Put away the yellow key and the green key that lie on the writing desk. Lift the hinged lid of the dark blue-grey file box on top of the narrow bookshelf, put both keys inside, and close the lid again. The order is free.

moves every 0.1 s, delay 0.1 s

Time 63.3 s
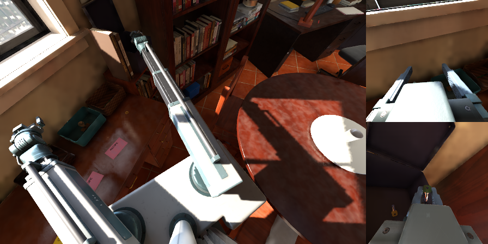C559 R412627498457526587565442549022e451610422 L324636328428541556561500579080e389610277

hold
hold
R500497499
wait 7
R496506506496500500500
R491515514491501500500
R488526517486501498500
R487534515482501496500
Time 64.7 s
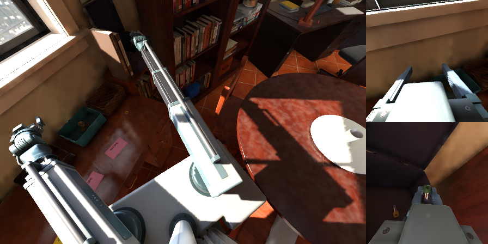C559 R410630501458531585565445553022e448610426 L324636328428541556561500579080e389610277

R490540508479500493500
R493542501478500491500
R497540492478499490500
R499536486479499490500
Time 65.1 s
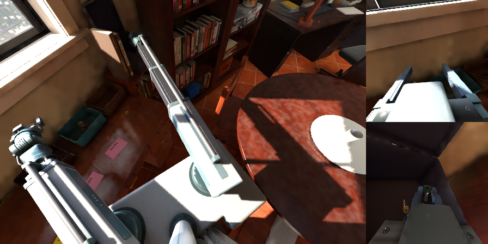C559 R405647505462558572561456566022e441610438 L324636328428541556561500579080e389610277

R501529484481500491500
R501523484484500493500
R502516485487500495500
R502511486490500496500
